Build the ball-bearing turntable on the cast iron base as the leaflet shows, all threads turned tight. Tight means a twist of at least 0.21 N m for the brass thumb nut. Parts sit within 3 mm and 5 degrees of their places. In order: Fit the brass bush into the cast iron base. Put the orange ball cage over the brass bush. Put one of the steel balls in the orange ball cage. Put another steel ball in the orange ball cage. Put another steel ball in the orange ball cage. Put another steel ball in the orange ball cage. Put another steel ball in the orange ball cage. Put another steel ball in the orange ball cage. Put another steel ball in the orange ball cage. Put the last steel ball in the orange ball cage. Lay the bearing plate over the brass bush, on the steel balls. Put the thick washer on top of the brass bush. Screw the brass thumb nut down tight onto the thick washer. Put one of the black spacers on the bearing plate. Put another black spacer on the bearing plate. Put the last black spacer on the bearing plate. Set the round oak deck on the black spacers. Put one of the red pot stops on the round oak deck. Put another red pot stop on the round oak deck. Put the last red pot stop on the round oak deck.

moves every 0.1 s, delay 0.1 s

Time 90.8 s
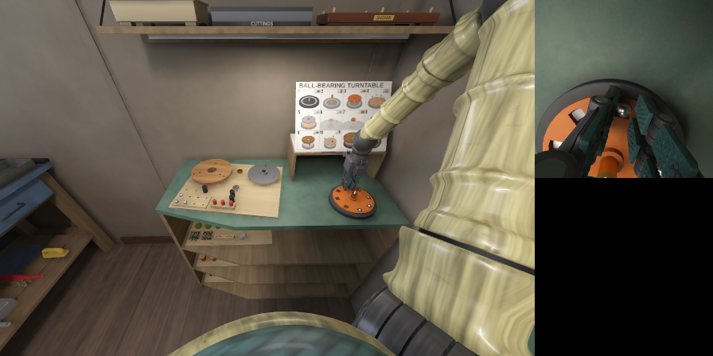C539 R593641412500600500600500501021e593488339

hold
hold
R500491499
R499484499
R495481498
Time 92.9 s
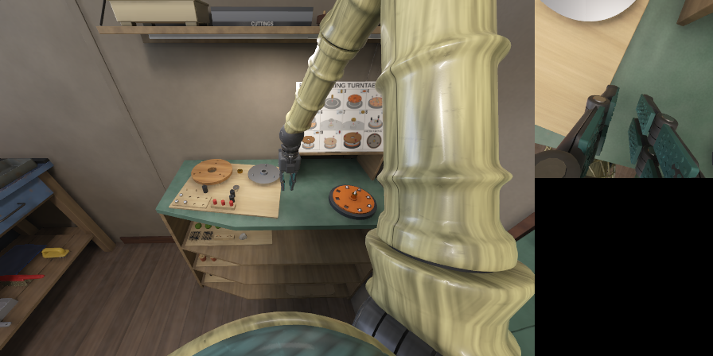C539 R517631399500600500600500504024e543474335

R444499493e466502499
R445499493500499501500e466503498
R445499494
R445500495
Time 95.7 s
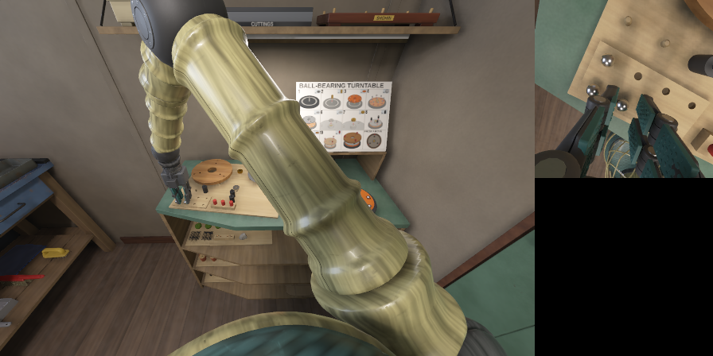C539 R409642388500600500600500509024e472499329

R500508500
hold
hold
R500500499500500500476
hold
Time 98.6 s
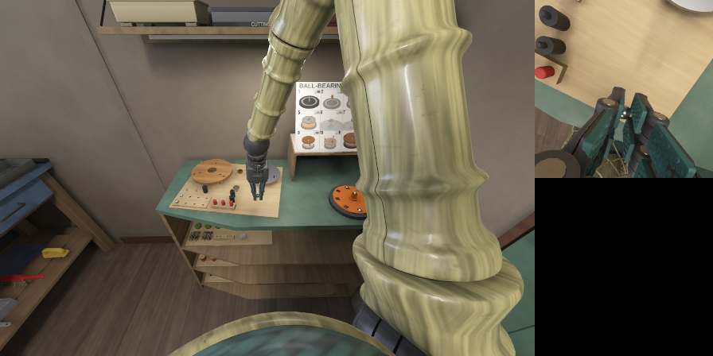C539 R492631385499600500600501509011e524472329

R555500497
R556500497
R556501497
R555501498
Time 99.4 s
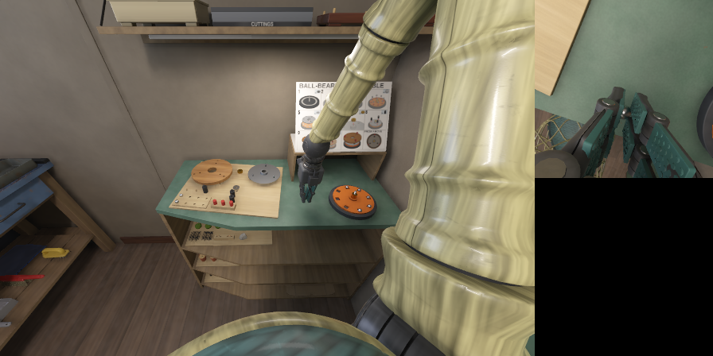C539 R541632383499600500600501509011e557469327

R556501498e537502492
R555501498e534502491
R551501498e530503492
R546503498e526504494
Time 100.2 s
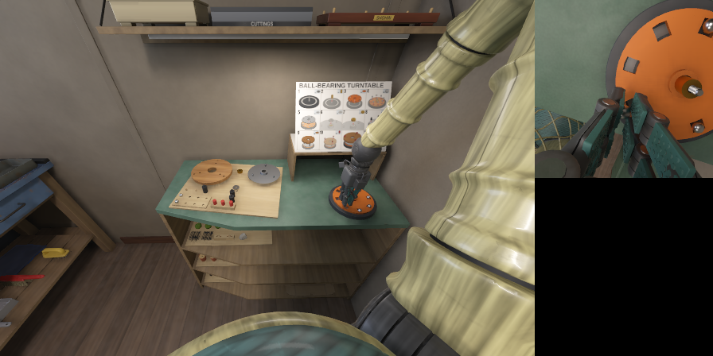C539 R580635381499600500600501509011e586473322

R505505500e500503505
Re499501502
hold
hold
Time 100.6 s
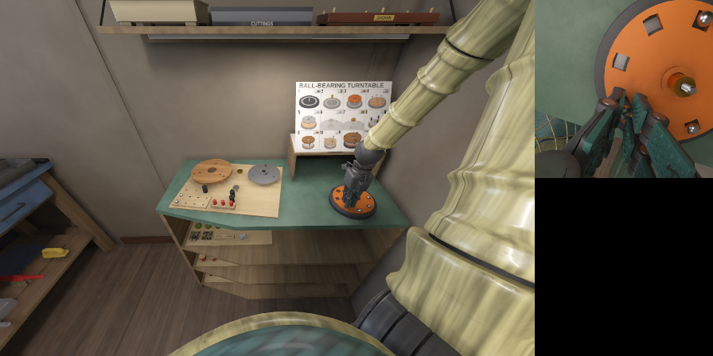C539 R582637381500600500600500509011e587474324

hold
R499507500
R499514500
R499513500
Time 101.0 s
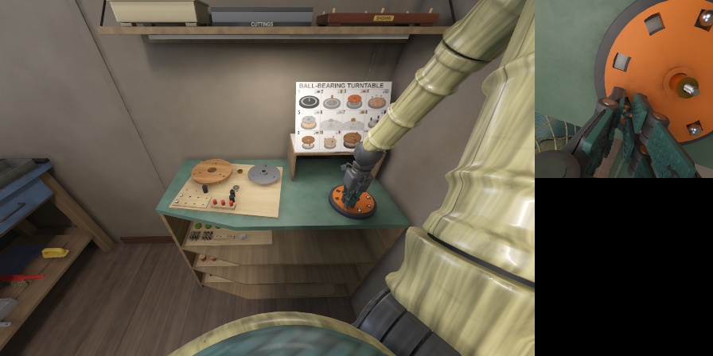C539 R582639381500600500600500509011e587475325

R499507500501499500510
R500502498
R500500498
hold
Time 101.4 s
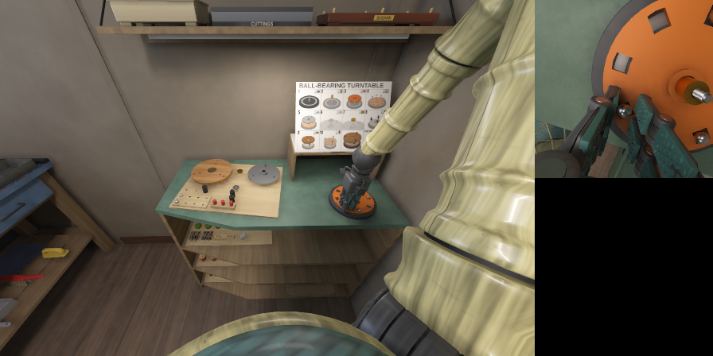C539 R582642381500600500600500510021e587477328

hold
hold
R499492500
R499484500
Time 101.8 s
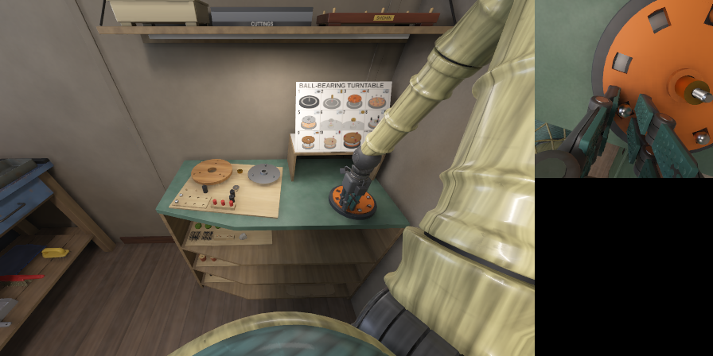C539 R582641381500600500600500510021e586477328

R495481500
R489482500
R479485502
R469488504499501500500
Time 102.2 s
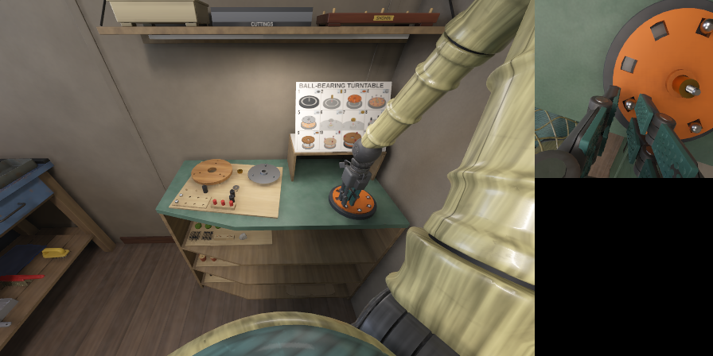C539 R579634381500600501600500510021e585472322

R459492505e474494504
R451495505500501500500e470496507
R447497505e466497509
R445498506500501500500e464498510
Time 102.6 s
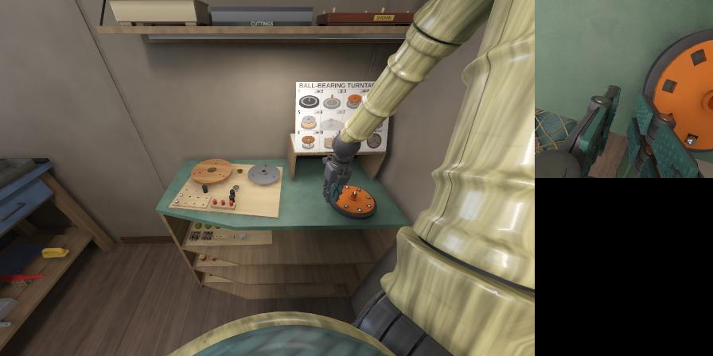C539 R560631383501600500600499508021e573470324

R445500505500501501500
R445500505500501501500
R446499506500501501500
R445499506500501501503
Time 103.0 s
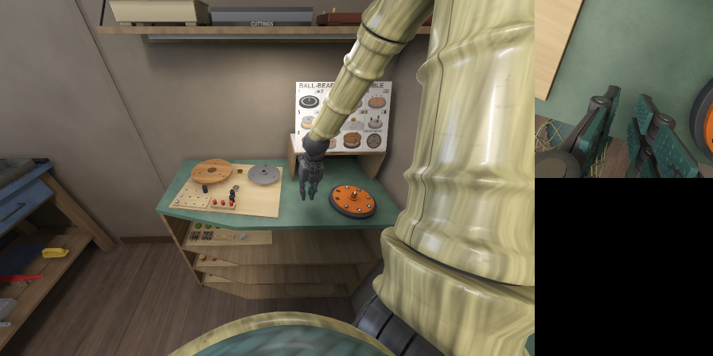C539 R536631386501600500600499507021e556469328

R445500506500501501500
R445500506500502501500
R445500506
R444499506501501501500
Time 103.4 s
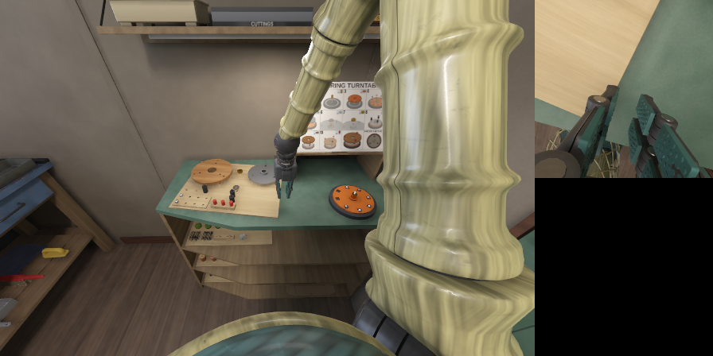C539 R512631388501600500600499504024e539471330

R445499505
R445499506500501501500
R445500506
R445500506500501501500
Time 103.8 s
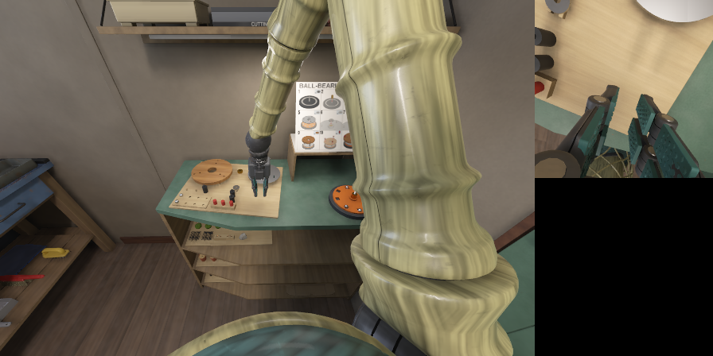C539 R488631390501600500600499503024e522474331

R445499506500501501500e470511502
R445499506500501501500e470511502
R446500506e469512501
R446500506500501501500e469514500
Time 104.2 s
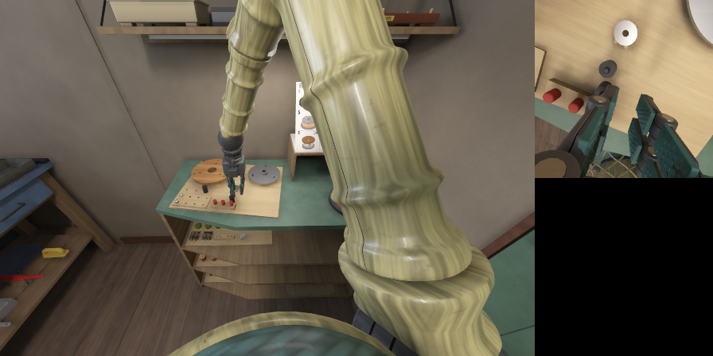C539 R464631393501600500600499502024e507478331

R445500506e469515499
R446499506501502500500e469516499
R446499506e469516499
R446500506500501501500e469518500
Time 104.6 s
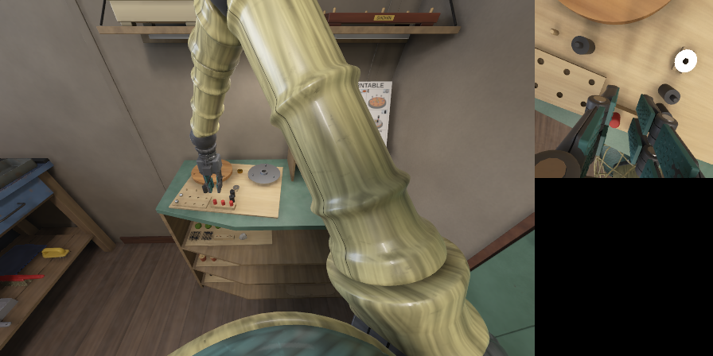C539 R440631395501600500600499500024e493485330

R446501506e470520500
R447501506500501501500e471522500
R450502505e473522500
R456504504501501501500e476521501
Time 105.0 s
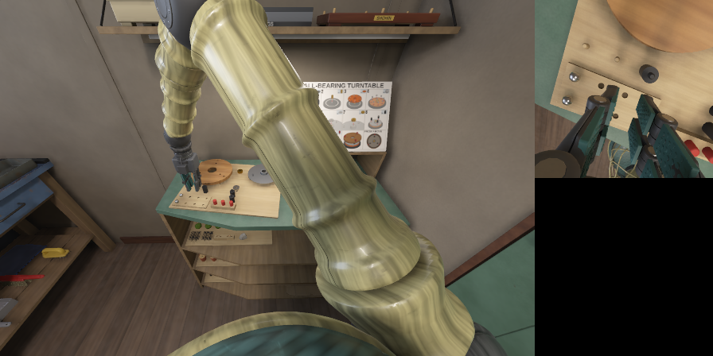C539 R417631398501600499600499498024e479494330

R465507503e481520503
R473510503e489518508
R482512503e497516513
R490513502e499512511
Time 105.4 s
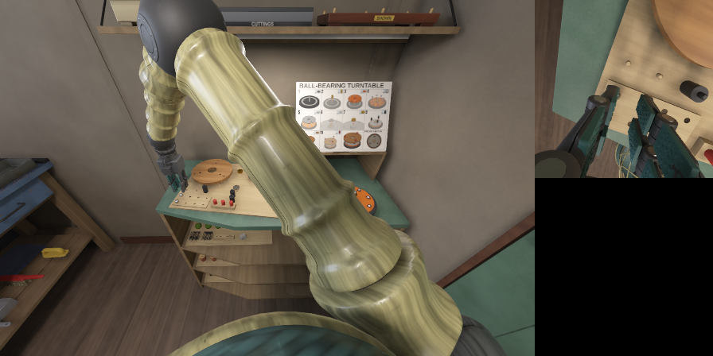C539 R402635399500600500600500498024e471503331

R496508501500501500500e499507505
hold
hold
hold
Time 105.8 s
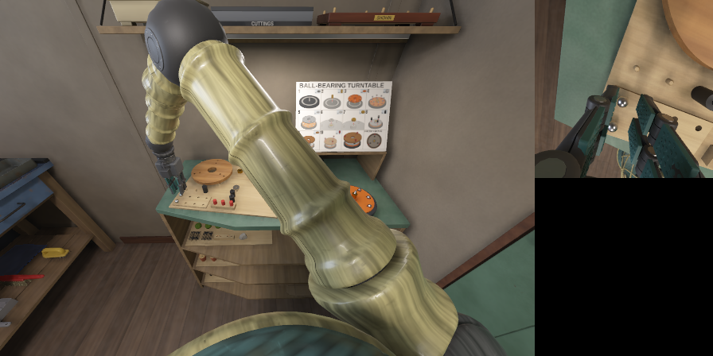C539 R401638399501600500600499497024e470506334

R500500500
hold
R500504499
R500512500
R499517500
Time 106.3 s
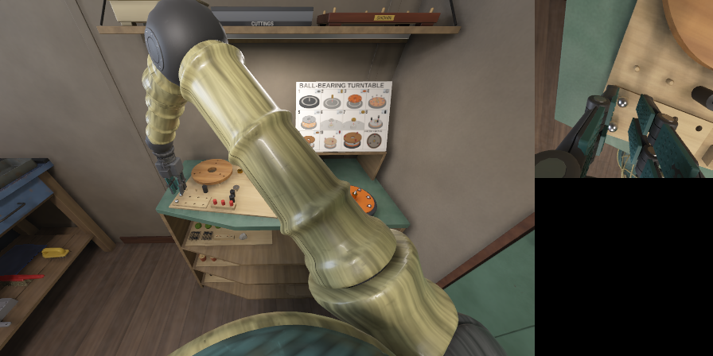C539 R400638399500600500600500497024e470507334

R499517500
R500512499
hold
hold
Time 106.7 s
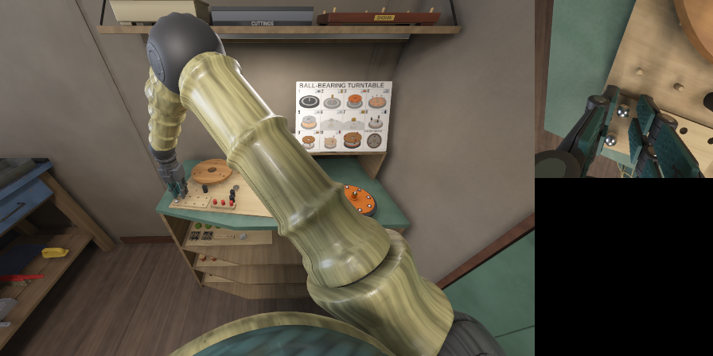C539 R400645399500600500600500497024e468510336

R500500500500500500476
hold
hold
hold
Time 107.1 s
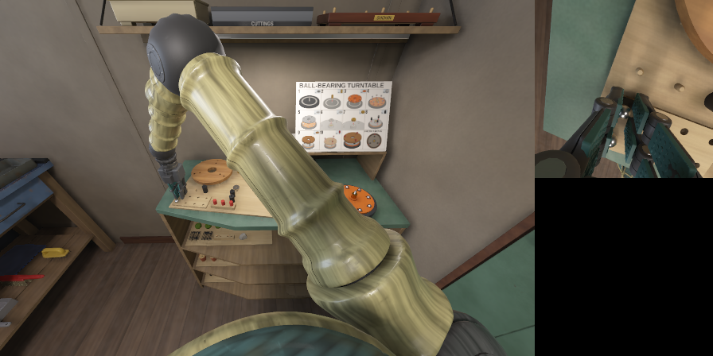C539 R400645399500600500600500497011e468511336

hold
hold
R500493500
R500485500
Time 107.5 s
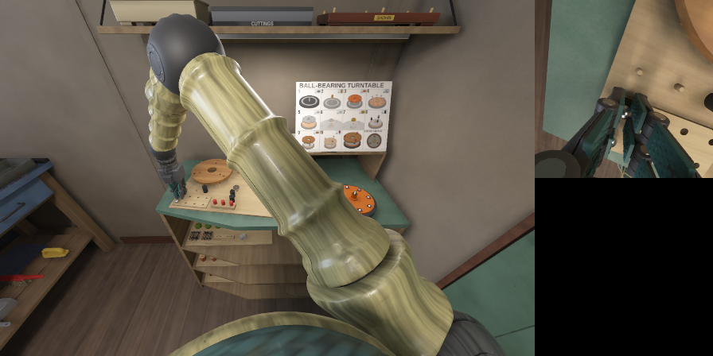C539 R400645399500600500600500497011e468511336

R504477500
R510474499
R519476500
R529481501
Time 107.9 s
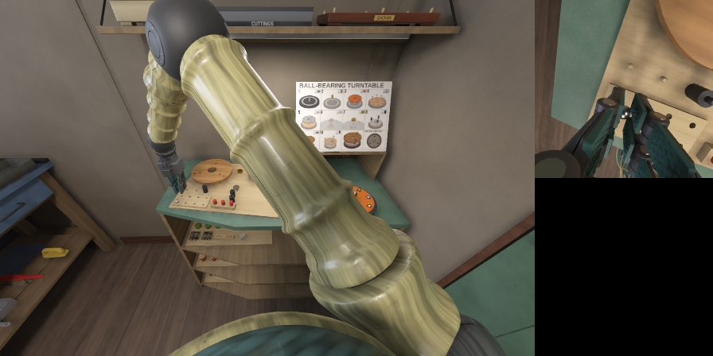C539 R403635399500600500600500497011e471505334

R540487501
R548492501
R552496501
R553499502
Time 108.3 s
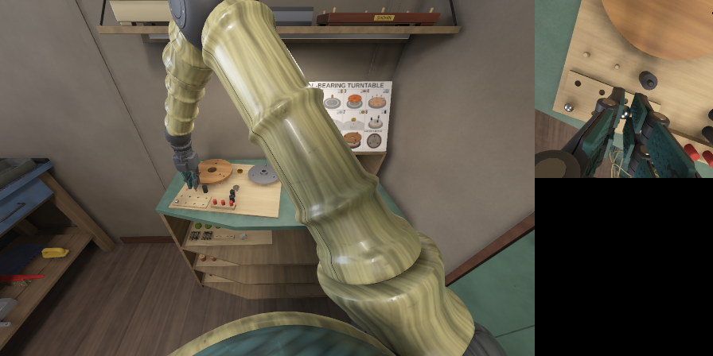C539 R422630400500600500600500497011e482495333

R554501502
R554501501
R555500501e535486506
R554500501
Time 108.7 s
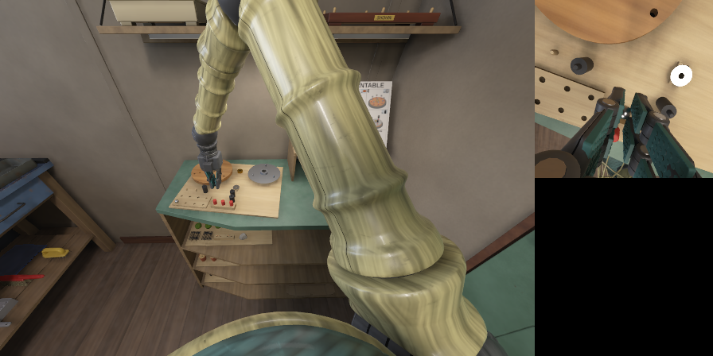C539 R446631401500600500600500497011e496487335

R555501502
R554501502
R554501501
R553500501
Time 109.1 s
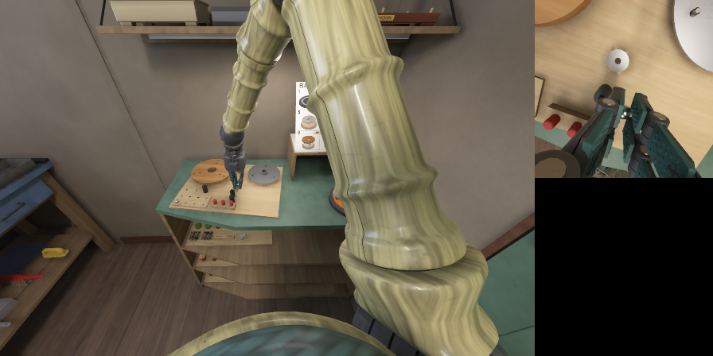C539 R469631402500600500600500497011e511482337

R554500501
R554500502
R555501502
R554501502
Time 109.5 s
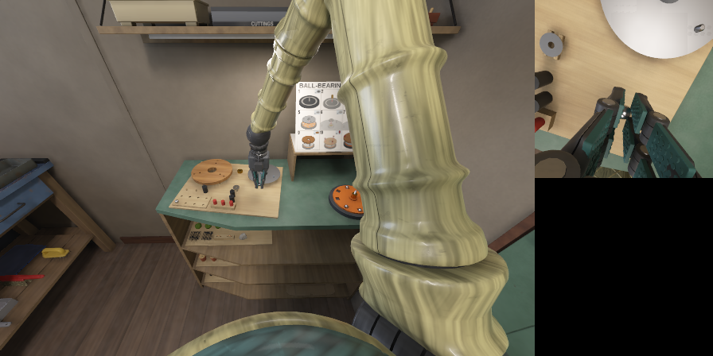C539 R493631403500600500600500497011e527478338

R554501501
R554500501e539497500
R554500501e540498499
R554501501e536499498
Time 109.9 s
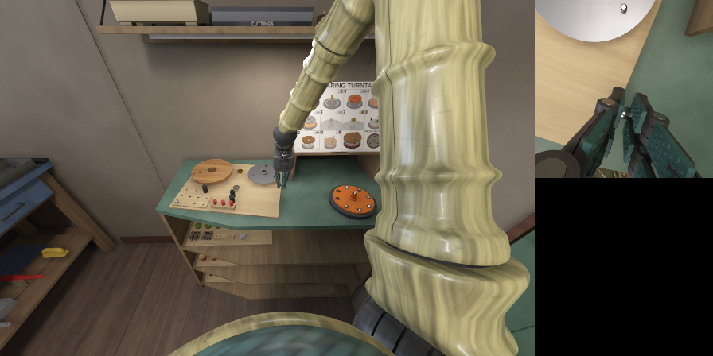C539 R517632404500600500600500497011e544477339

R554501502e535500497
R554501502e534500496
R554500502
R554500501
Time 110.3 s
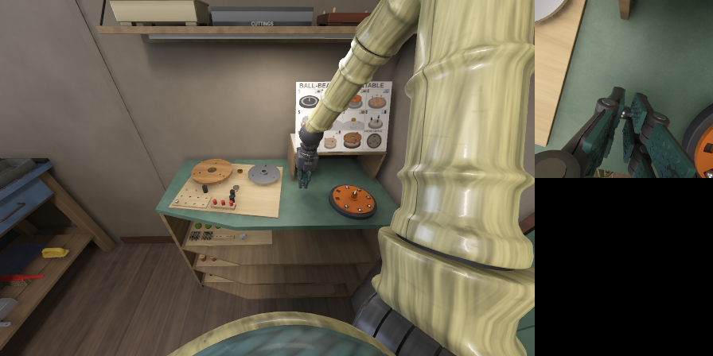C539 R541632405500600500600500497011e561477338

R554500502
R553501502
R549502501
R544504501
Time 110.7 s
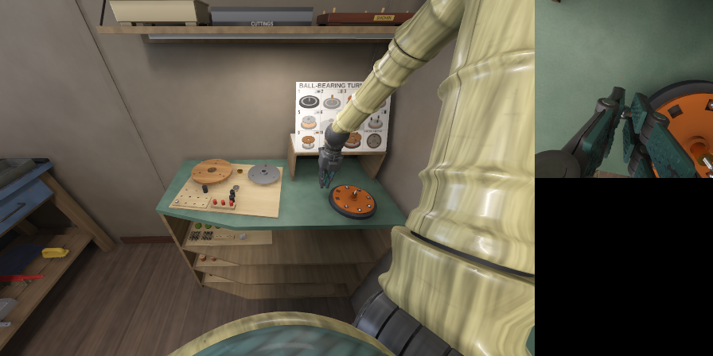C539 R565633405500600500600500497011e576479335

R535505501
R527506501
R518507501
R510508500
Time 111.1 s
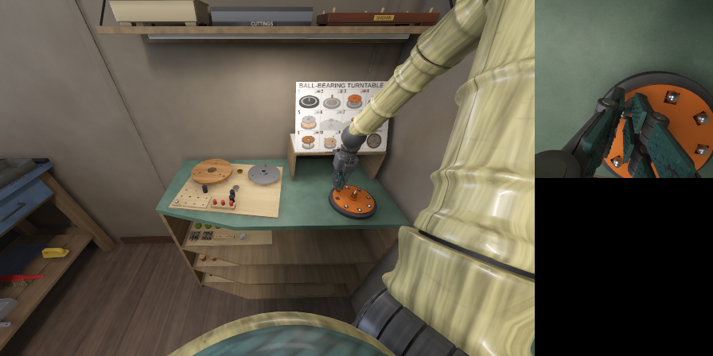C539 R579635406500600500600500497011e586481334

R504505500
R501501500501499500500
hold
R499499499500500500500
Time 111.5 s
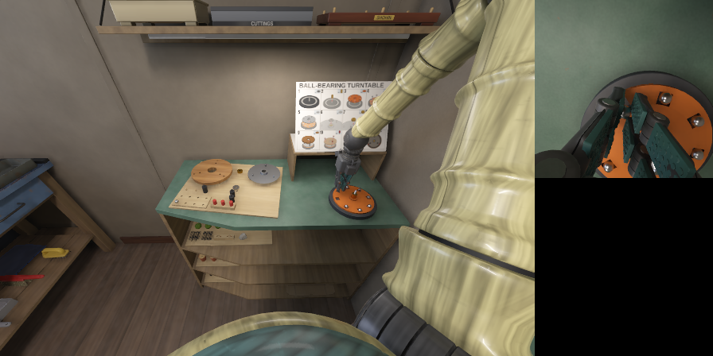C539 R581637406500600500600500498011e588483335

R499501499
R498506499e503504504
R498510499
R499510499
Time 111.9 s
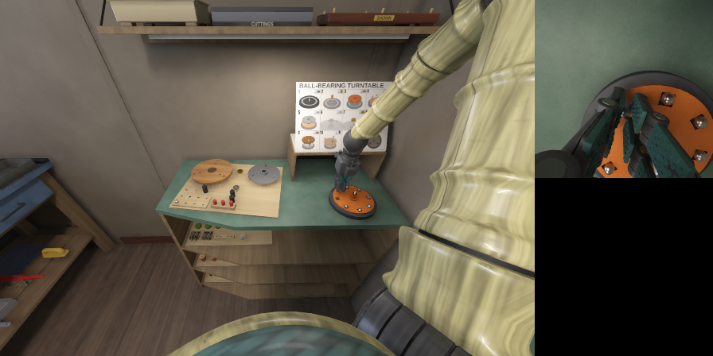C539 R581639406500600500600500498011e589484336

R500507500500500500510
hold
hold
hold
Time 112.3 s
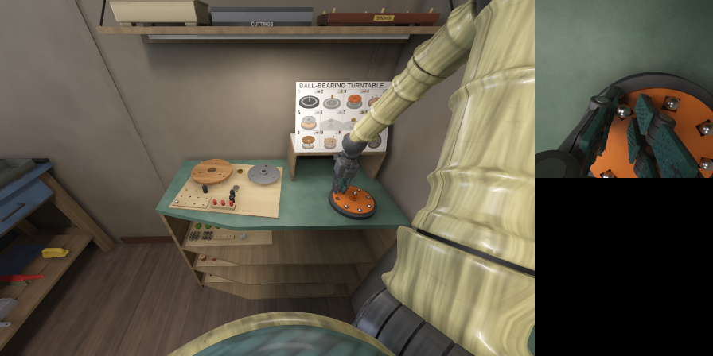C539 R581642406500600500600500498021e589485338

hold
hold
R499492499
R499484499
R495481499
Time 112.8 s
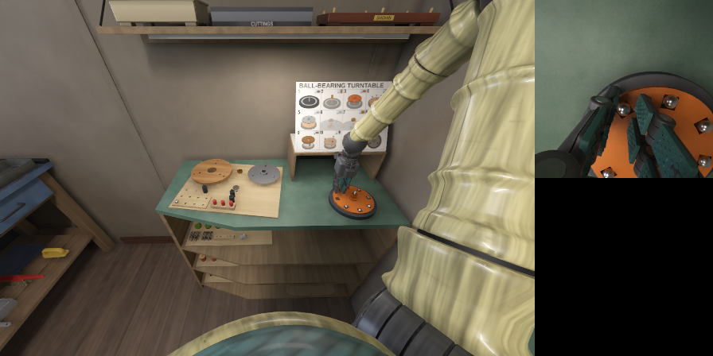C539 R581640406500600500600500498021e588485337

R489482498
R479485498
R469488498500499500500
R459491497500498500500
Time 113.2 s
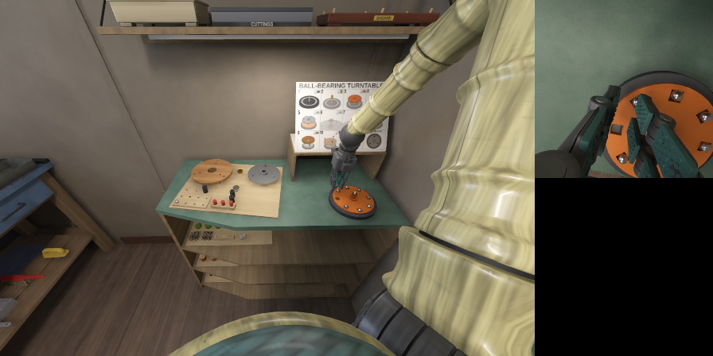C539 R574633405500600500600500498021e585480333

R451494496
R447497495500498500500e469495504
R445499495
R445499495500498501500
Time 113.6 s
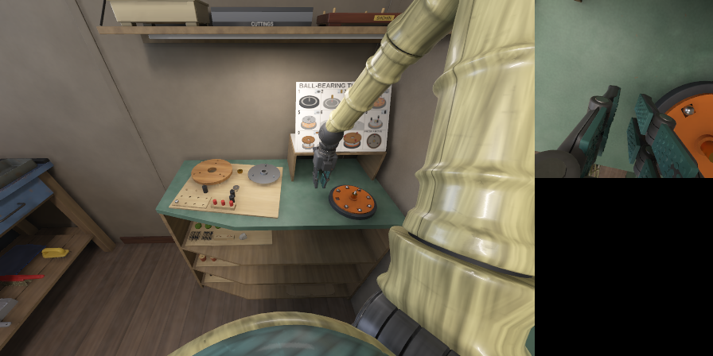C539 R553631403501600500600499501021e572476334

R446499495
R445499495500498501500
R445500495500498501503
R445499496
